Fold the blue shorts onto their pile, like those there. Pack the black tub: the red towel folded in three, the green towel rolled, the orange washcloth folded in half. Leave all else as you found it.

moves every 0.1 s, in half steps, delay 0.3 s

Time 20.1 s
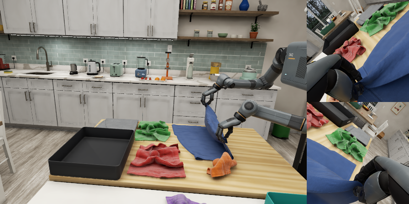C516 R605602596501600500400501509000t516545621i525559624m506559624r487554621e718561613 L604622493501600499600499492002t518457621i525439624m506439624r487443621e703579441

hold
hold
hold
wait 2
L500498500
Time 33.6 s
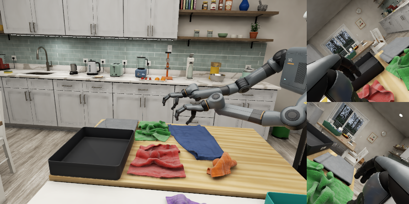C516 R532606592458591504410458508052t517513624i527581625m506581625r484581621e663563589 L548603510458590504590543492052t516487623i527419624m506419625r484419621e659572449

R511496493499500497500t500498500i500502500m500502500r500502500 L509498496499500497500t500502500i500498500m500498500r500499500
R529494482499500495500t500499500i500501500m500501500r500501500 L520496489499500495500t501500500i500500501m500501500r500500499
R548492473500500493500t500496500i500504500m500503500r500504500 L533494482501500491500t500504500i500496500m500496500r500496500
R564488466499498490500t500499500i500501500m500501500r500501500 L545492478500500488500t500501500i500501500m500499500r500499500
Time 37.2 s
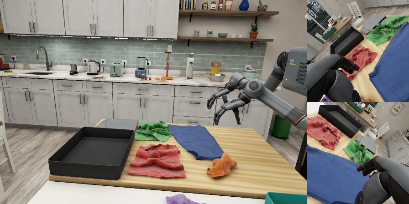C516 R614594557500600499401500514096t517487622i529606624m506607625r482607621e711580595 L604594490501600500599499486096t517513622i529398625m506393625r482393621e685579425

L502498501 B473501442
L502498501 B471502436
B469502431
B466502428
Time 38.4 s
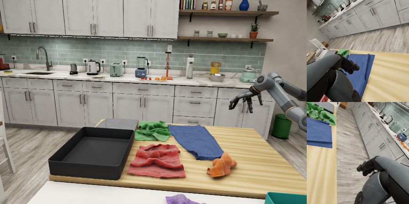C516 R700594598500600499427500568096t517487622i529606623m506607625r482607621e806580570 L654594549500600499573499432096t517513622i529398625m506393625r482393621e683579450

B461503418
B462503419
B462503420
B463503421
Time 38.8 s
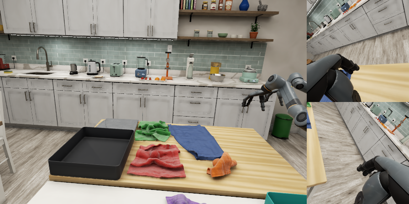C516 R736594599500600499444500583096t517487622i529606623m506607625r482607621e830580551 L680594561500600499556499417096t517513622i529398625m506393625r482393621e685579458

B465503425
B467503429
L498500499 B469503434
R497500501 B471503439
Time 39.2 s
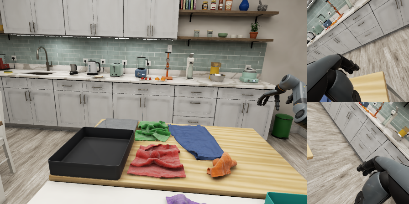C516 R778594588499600500469500595096t517487622i529606624m506607625r482607621e858580514 L714594568500600499531499405096t517513622i529398625m506393625r482393621e692579467

B473502445
R497500501 L497500501 B476502450
B479502455
B481502459
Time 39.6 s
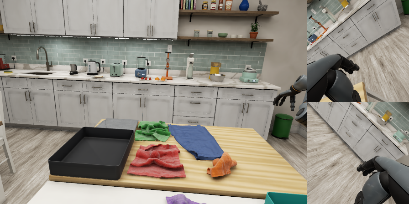C516 R807594574499600500488500599096t517487622i529606624m506607625r482607621e869580486 L739594567500600499512499401096t517513622i529398625m506393625r482393621e697579472

L499502502 B484502467
R497500501 B487501474
L497500501 B491501480
B494501485
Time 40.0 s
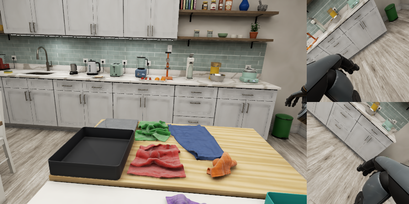C516 R822594563499600500500500600096t517487622i529606623m506607625r482607621e873580471 L754594563500600499500499400096t517513622i529398625m506393625r482393621e701579475

L497502501 B497501491
L499502502 B501501496
B507501498
B513501498
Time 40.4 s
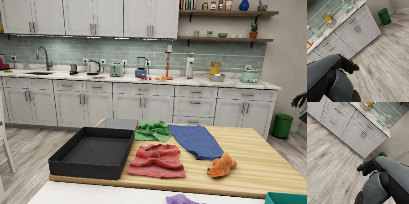C516 R829594555499600500507500600096t517487622i529606624m506607625r482607621e874580461 L761594560500600499493499400096t517513622i529398625m506393625r482393621e703579475

B519501496
L500502504 B525501493
R500502504 B532501491
B538500490
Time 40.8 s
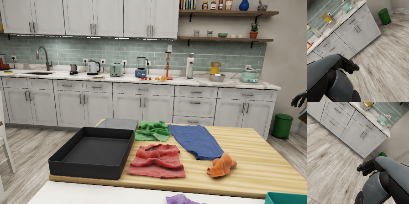C516 R828594559499600500506500600096t517487622i529606624m506607625r482607621e874580467 L760594563500600500494500400096t517513622i529398625m506393625r482393621e702579479

B543500490
B547499490
B552499491
B557499492
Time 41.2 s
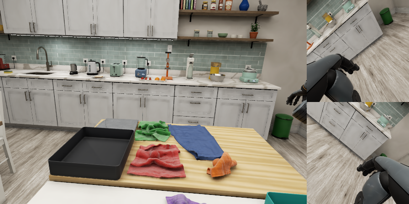C516 R828594574499600500505500600096t517487622i529606623m506607625r482607621e875580483 L761594578500600500494500400096t517513622i529398625m506393625r482393621e703579494

B562499494
B565498494
B568498495
B570498497
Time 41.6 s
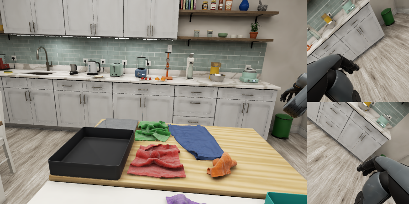C516 R830594597499600500506500600096t517487622i529606624m506607625r482607621e877580506 L763594601500600500494500400096t517513622i529398625m506393625r482393621e705579519

B572498499
B573498499
B574498501
B575499503
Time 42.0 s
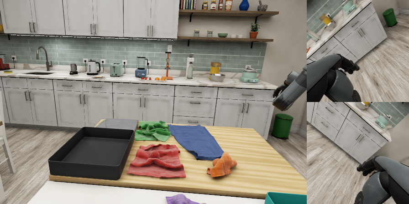C516 R833594626499600500507500600096t517487622i529606624m506607625r482607621e879580535 L766594631500600499493499400096t517513622i529398625m506393625r482393621e707579550

B574499503
B573499503
B572499502
B571499503
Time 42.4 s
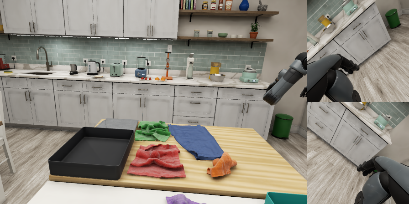C516 R836594658499600500507500600096t517487622i529606623m506607625r482607621e881580567 L769594663500600499493499400096t517513622i529398625m506393625r482393621e710579582

B568499503
B564500503
B560500503
B557500502
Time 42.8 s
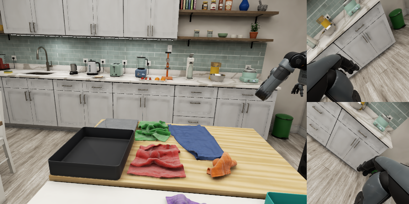C516 R838594688499600500507500600096t517487622i529606623m506607625r482607621e883580597 L771594693500600499493499400096t517513622i529398625m506393625r482393621e712579612

B553500500
B548500500
B542500500
B537500500
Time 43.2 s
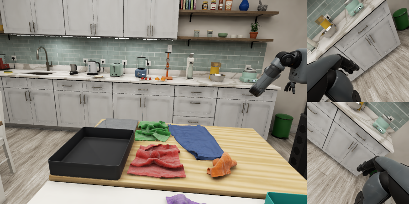C516 R839594714499600500507500600096t517487622i529606623m506607625r482607621e885580622 L772594719500600499493499400096t517513622i529398625m506393625r482393621e713579636

B531500500
B525500500
B518500500
B512500500
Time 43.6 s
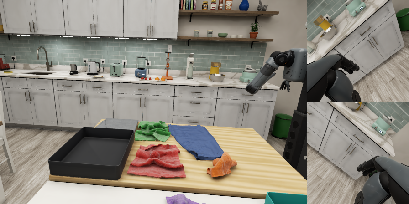C516 R840594732499600500507500600096t517487622i529606623m506607625r482607621e886580639 L773594737500600499493499400096t517513622i529398625m506393625r482393621e714579652

B506500500
B503500501
B505500506
B511500514
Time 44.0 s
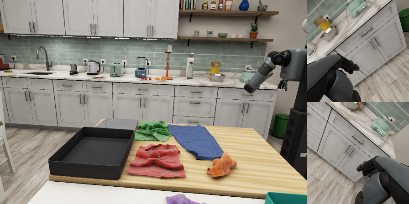C516 R841594739499600500506500600096t517487622i529606623m506607625r482607621e886580645 L773594744500600499494499400096t517513622i529398625m506393625r482393621e715579658

B517500523
B522500530
R497502505 L497504505 B526501537
B531501544
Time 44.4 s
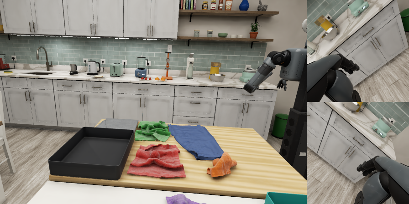C516 R838594742499600500504500600096t517487622i529606624m506607625r482607621e886580652 L770594745500600500496500400096t517513622i529398625m506393625r482393621e713579659

B536501550
L497500501 B540502555
B544502563
R497502505 B548503567
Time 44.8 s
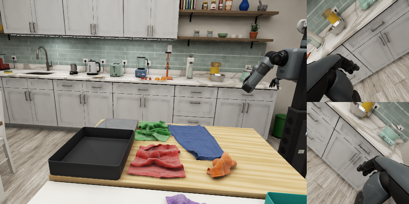C516 R826594756499600500494500600096t517487622i529606623m506607625r482607621e883580668 L759594752500600499505499400096t517513622i529398625m506393625r482393621e711579660

L497500501 B551503571
B554504576
B557505579
B559505581
